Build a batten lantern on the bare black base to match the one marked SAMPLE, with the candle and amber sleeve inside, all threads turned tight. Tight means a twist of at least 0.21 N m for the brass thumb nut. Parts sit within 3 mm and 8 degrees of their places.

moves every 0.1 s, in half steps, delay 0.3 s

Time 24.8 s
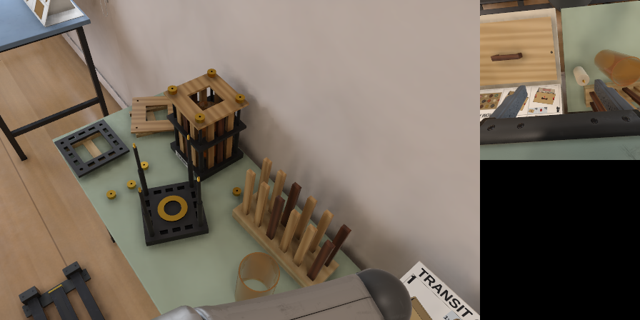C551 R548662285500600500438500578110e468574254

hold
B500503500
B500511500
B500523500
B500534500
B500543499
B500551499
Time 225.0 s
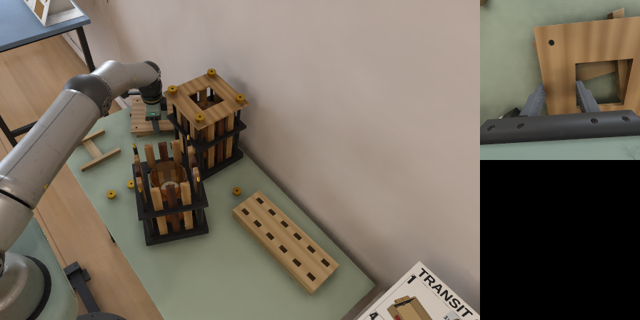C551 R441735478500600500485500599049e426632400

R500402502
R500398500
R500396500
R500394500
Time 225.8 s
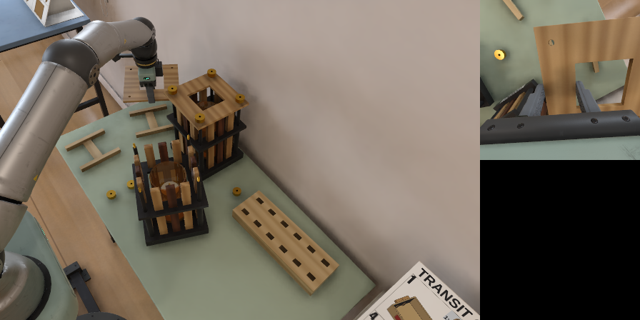C551 R441695478500600500485500599049e426606394

R503412493
R505430481
R515452451500498500500
R523468422e523416434
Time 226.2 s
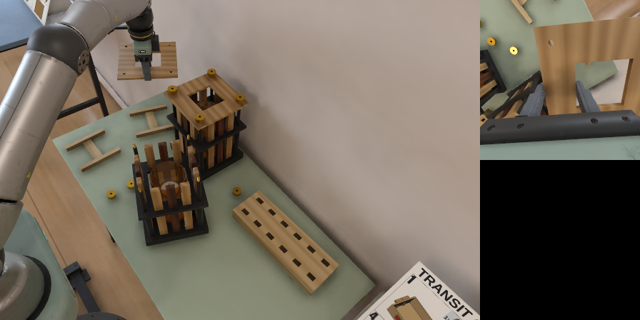C551 R441673477500600500485500599049e425597390

R528482405500496502500e523416424
R528490401e515424425
R526494401500496500500
R528494401500496500500
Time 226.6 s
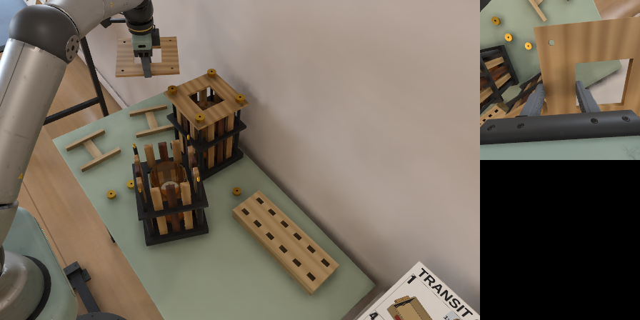C551 R446665462500600500483500599049e428580377

R528494399500496500500
R528492399
R528492401498496500500
R528494403498496500500
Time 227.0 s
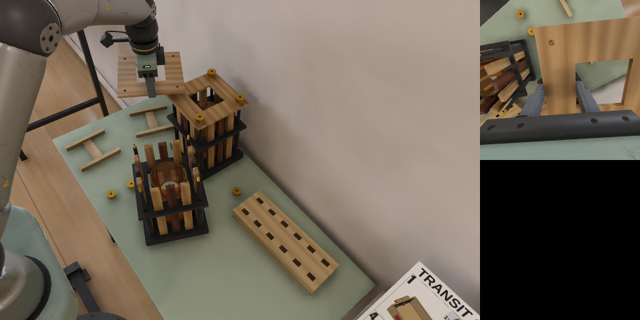C551 R452664440500600500480500598049e429566361

R528496401500496500500
R528494399
R530494401500496500500
R528496403
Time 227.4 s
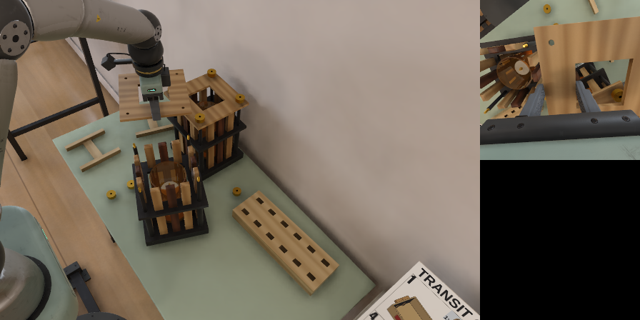C551 R458663417500600500477500597049e427557346

R526504405498498500500
R526512413500496500500
R518524441
R508530473
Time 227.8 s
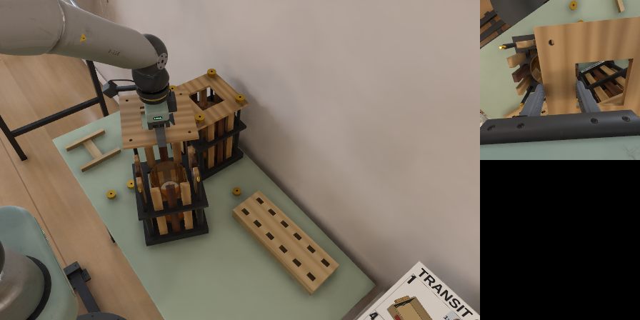C551 R464663395501600500475500597049e424551334

R503520492
hold
hold
hold
